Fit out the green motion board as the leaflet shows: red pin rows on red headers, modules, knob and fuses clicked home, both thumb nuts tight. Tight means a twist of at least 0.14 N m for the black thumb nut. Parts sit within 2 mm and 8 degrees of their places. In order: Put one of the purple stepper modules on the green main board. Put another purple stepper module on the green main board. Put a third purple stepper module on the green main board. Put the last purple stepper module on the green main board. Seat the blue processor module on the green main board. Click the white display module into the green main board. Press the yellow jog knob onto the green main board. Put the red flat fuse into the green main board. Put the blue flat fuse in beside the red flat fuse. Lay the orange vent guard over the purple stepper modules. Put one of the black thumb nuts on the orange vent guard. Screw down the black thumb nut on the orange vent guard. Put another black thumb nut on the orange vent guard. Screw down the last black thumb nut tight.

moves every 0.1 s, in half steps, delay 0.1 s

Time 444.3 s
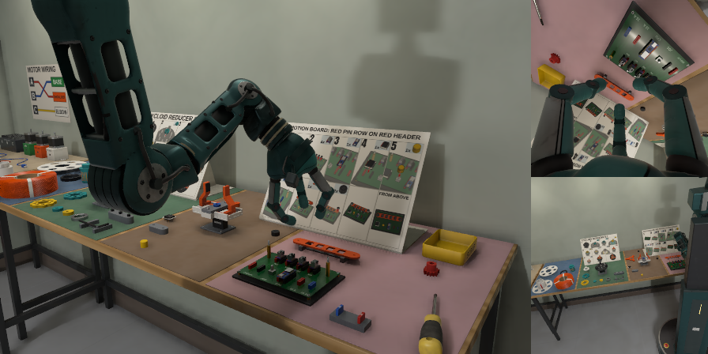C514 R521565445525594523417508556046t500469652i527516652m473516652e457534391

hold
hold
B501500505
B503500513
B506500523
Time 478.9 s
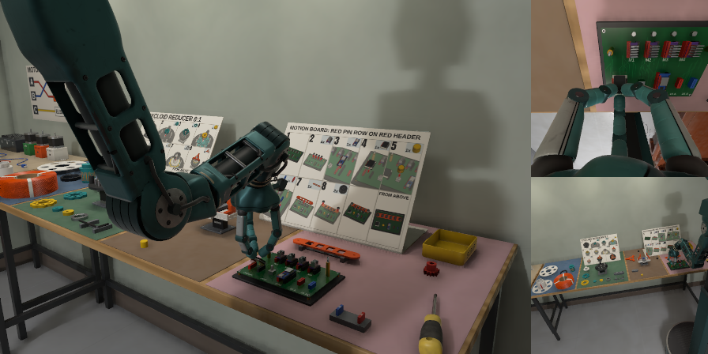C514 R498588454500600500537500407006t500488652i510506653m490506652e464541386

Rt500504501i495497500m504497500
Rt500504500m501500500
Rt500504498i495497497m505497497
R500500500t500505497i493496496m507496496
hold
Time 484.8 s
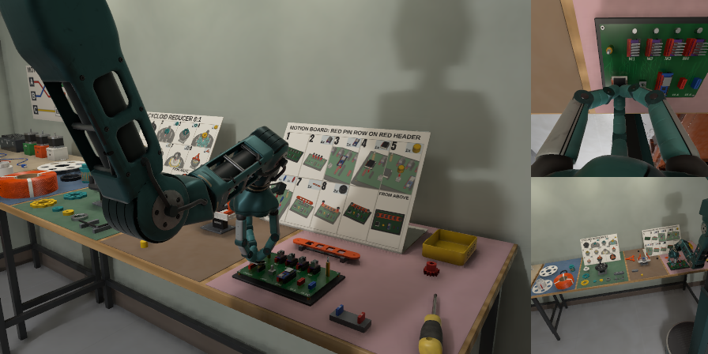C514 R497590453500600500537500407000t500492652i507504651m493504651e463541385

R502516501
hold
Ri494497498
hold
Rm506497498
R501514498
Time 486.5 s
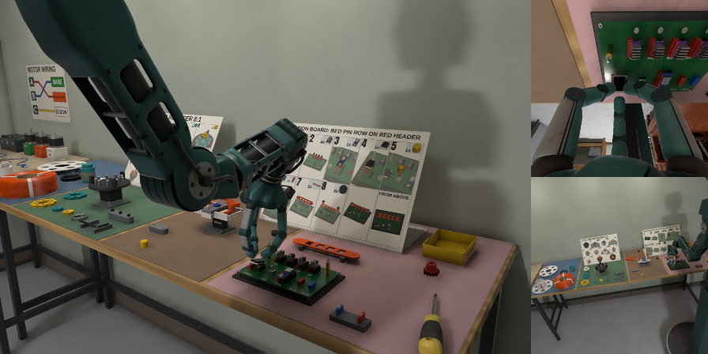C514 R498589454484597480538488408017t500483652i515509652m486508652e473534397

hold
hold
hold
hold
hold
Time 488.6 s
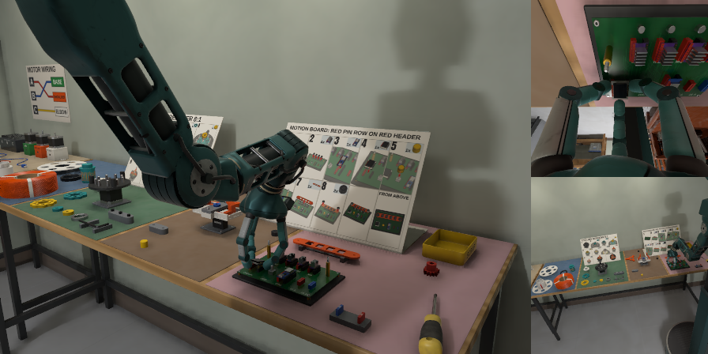C514 R497594453483596478538486409030t500478653i521512653m481511653e473534398

Rt500512494i483490491m513492492
hold
Rm509495495
hold
Rt500509496i487493494m505497497
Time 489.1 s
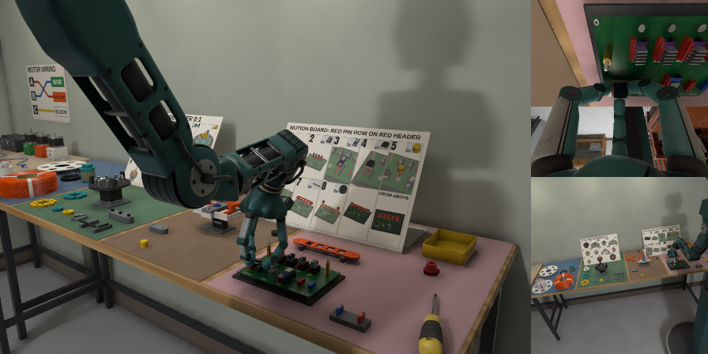C514 R497594453483596478538486409022t500480652i519511652m486508649e473534397

Rt500507497i490494496m503498499
hold
R500500500502500497500
R498498499509500492500m504498498
R498496496518500486500
R496496495523500482500i489493495m505497498
R496494495522500481500
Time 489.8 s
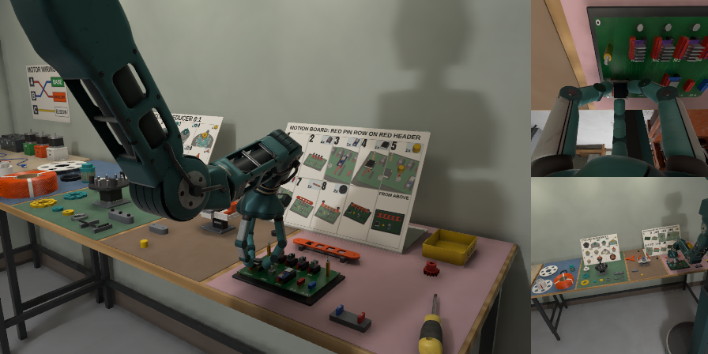C514 R497593453490599487537492408023t500479652i519511652m486508650e469537393

R496492495519500484500t500508496i489492494m506497497
R497496498513500490500t500509496i488492494m506497497
R498498499506500495500i487492494
R500498500i487491494m506497497
Ri487491493m507496496
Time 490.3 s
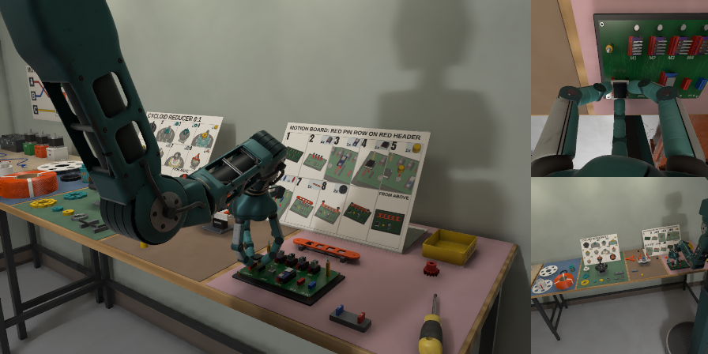C514 R496592452500600500537500407022t500479652i519511652m486508650e462541384

Rt500510495i487491493
Ri487491493
R500500500501500498500i487491493
R500502500505500496500i487490493
R498504499508500493500i487490493
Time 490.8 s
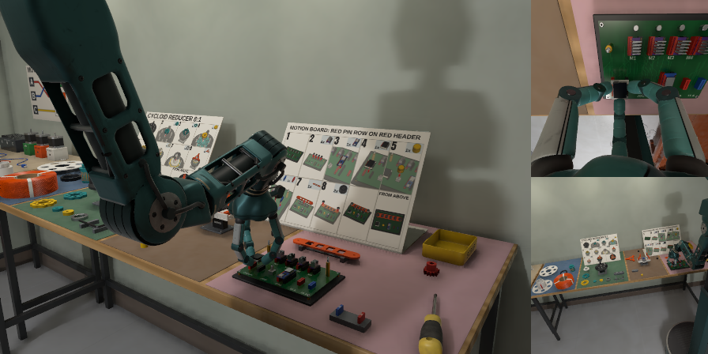C514 R497592452501600501537500407022t500480651i519511652m487508649e462541384

R498504499i487490493
R498506499i487490493
Ri487490493
R502504501i487490493
R500506500i487490493
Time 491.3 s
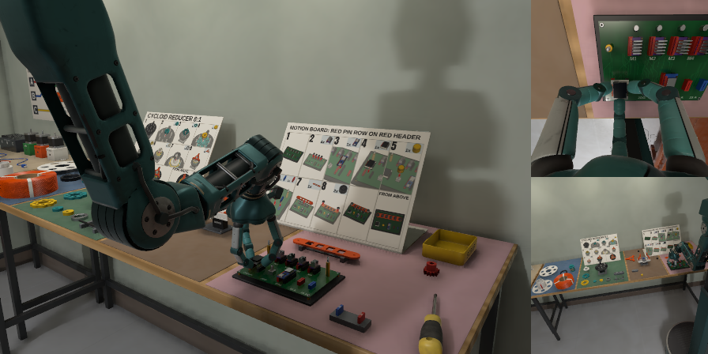C514 R496593452504600504537502407022t500479651i519511652m487508649e461542382

R500506500i487489493
Ri487489492m506497497
Rt500511496i486489492m507496497
R500502500500500500500i486489492
Ri487489492
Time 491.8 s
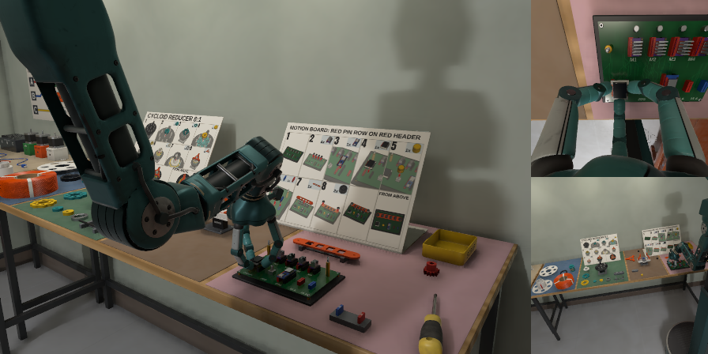C514 R497594452504600504537502407022t500479651i519511651m487508649e461542382

Rt500508497i490491495m505497498
Rt500503498i496497498m502499499
Rt500499500i501500500m499500500
Rt500499500m499501500
Rt500498500i501501500m498501500
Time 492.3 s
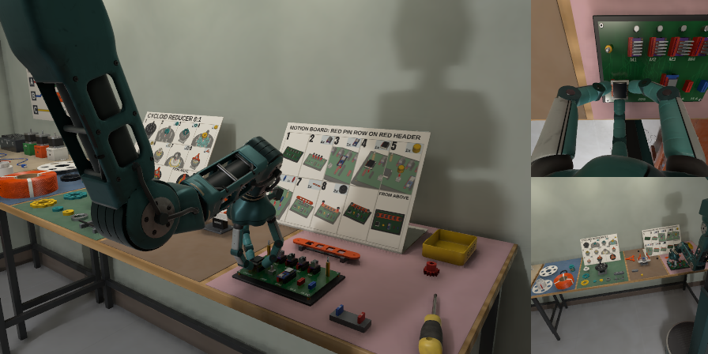C514 R497594452504600504537502407025t500478652i520512652m486508650e460542382

Rt500498500i502501500m498501500
Rt500494500i505503500m494504501
Ri505503500m492505501
Ri503502501m492504502
R500500500
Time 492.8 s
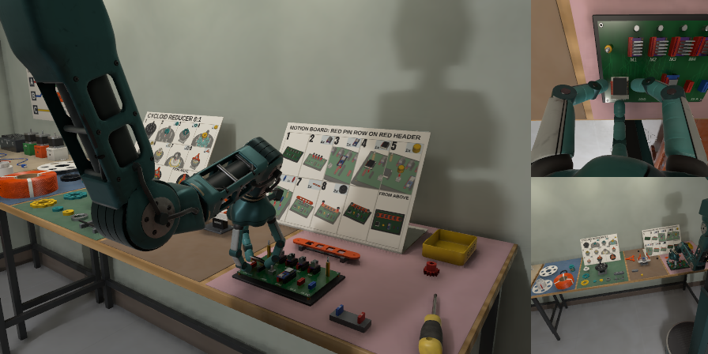C514 R497594452504600504537502407038t500472652i525514652m479512651e460542382

R500498500t500499500m497502501
R500490500
R500480500
R503474502499500502500
R505474504495500504500
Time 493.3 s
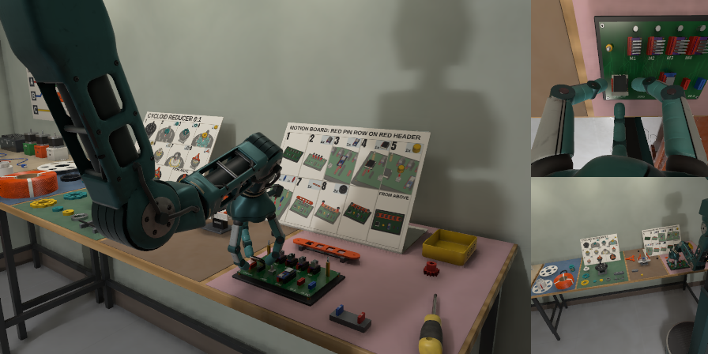C514 R497591452504600504537502407042t500471652i526515653m475514652e460542382

R505484506494500505500
R507492508495500506500
hold
hold
hold
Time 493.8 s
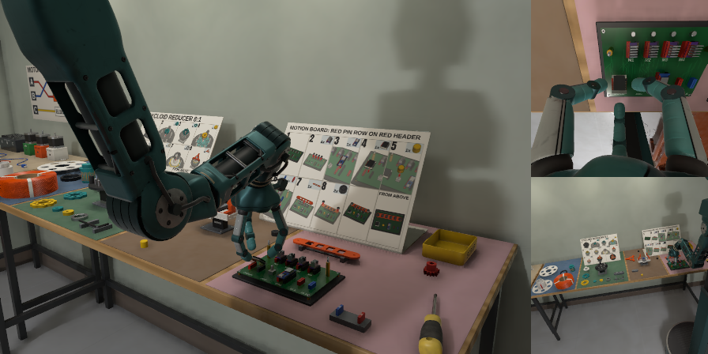C514 R498588454500600500537500407042t500471652i526515653m475514652e464541386

Rt500504501i495497500m503498501
hold
Rt500504500i495497499m504498500
Rt500506500i495497500m505497500
Rt500506500i495497500m505497500
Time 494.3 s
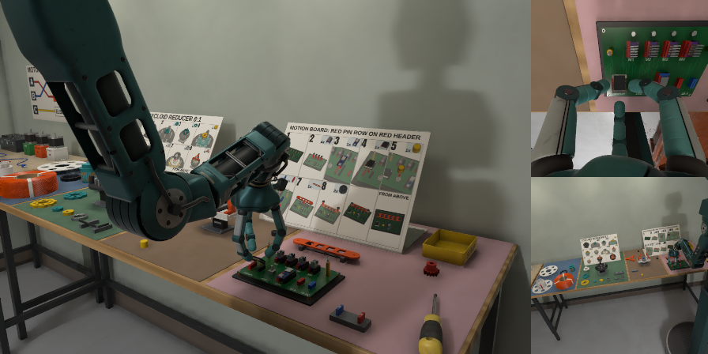C514 R498588454500600500537500407033t500475653i521512652m478513653e464541386

Rt500505500m505497500
Rt500505500i495497500m505497500
Rt500505500i495497500m505497500
Rt500505500i495497500m505497500
Rt500505500i495497500m505497500
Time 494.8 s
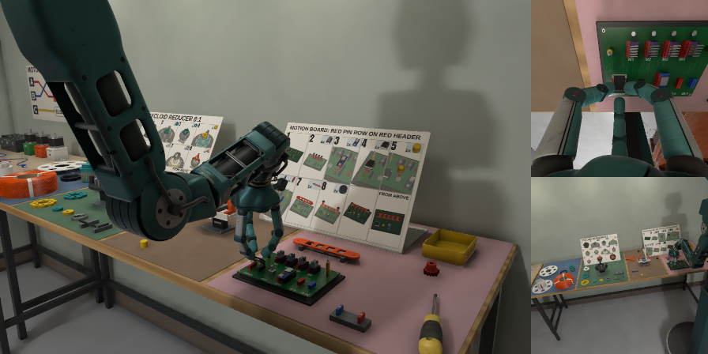C514 R498588454500600500537500407016t500484653i514508653m486508653e464541386

Rt500505500i495497500m505497500
Rt500505500i495497500m505497500
Rt500505500i495497500m506497500
Rt500505499i495497499m506497499
Rt500501499i497498498m502499498
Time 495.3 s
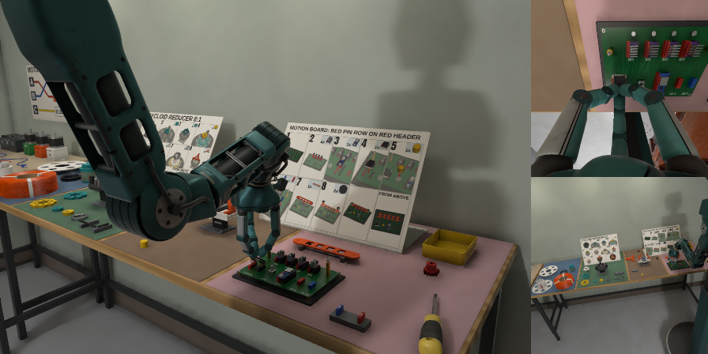C514 R498588454500600500537500407001t500491653i508504654m492504654e464541386

Rt500504497i493496495m507496495
Rt500503498i495497496m505497496
Rt500504498i494497497m506497497
Rt500504499
R500498500497500500500
R502496501495500504500
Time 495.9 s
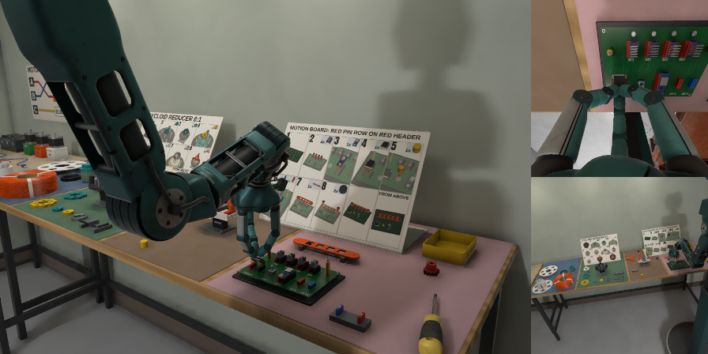C514 R498588454500600500537500407000t500492652i507504653m493504652e464541386

R504496505491500508500t500503499i495497498m504497498
R504500505483500512500t500499499i499500499m501500499
R505504506478500516500t500496499i503502499m497502499
R505506506474500521500t500490500i510505500m491505500
R505504506474500521500t500496500i504502500m496502500
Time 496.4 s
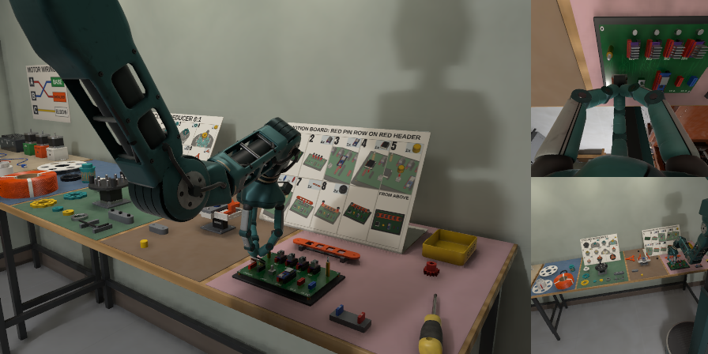C514 R498588454489598486537491408003t500489652i508505652m492505652e469537393

R507504508474500521500t500494500i507504500m493504500
R505504506474500521500t500497500m496502500
R505504506477500520500t500491500i508505500m492505500
R504504505482500514500t500496500i504502500m496502500
R503502502487500510500t500492500i507504500m493504500
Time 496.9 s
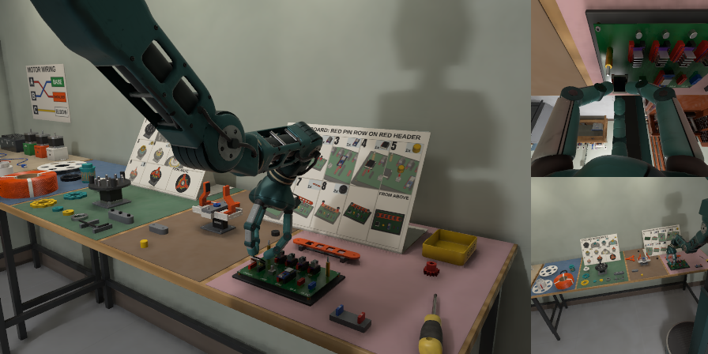C514 R499589455471589463541477412025t500479652i518510652m482510652e482524408

R500500500492500507500t500491500i508505500m492505500
hold
hold
hold
hold
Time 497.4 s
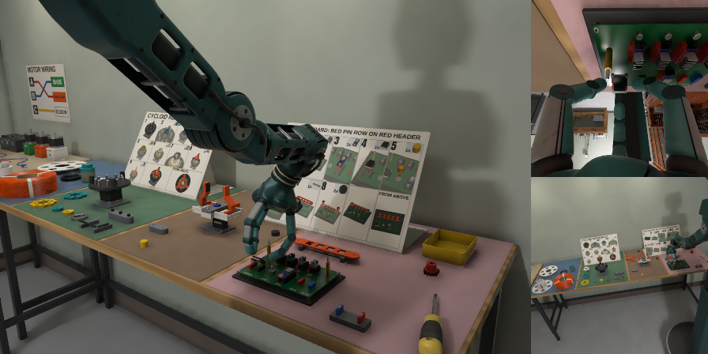C514 R499589455468586459541474413045t500469652i526515652m473515652e486517414

hold
R498508499
R496514495t500501500i499499500m501499500
R495516494t500503499i495497499m504498499
R496516495t500501500i499500500m501499500
R497510498499500502500t500504499i495497498m505497498
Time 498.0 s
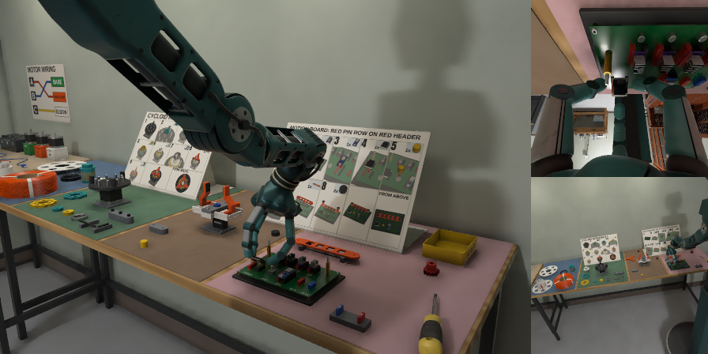C514 R499591455468586459541474413043t500470652i525515652m474515652e485518413

Rt500499501i502501501m499501501
Ri502501501
Rt500501501i500500501m500500501
Rt500507500i496498500m504498500
Rt500505500
